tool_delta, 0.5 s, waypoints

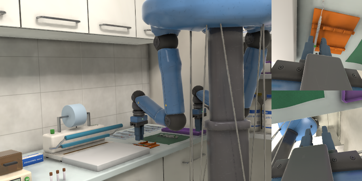R 367 357 1843, 0 100 0, 65 0 76, 26. L 6 362 1681, -2 100 3, 65 -1 76, 18. Base. Camera 418, 0 6 100, 100 4 0

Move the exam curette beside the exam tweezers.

R500500500 L500499530502496499501 B500500500
